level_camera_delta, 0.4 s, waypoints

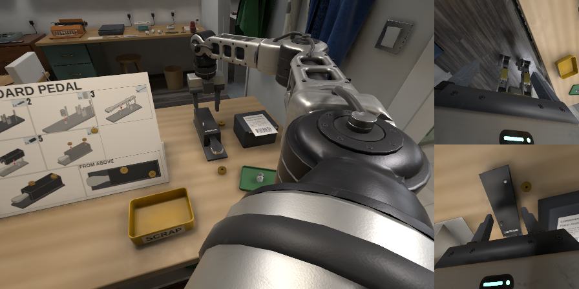R -35 352 614, 0 100 0, 97 0 25, 60. L -367 138 -73, 0 100 0, 48 0 87, 110. Base. Head -61 40. Camera 452, 0 64 77, 100 0 0

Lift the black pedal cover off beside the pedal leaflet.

R496510496500498500516 L500500500 B500500500
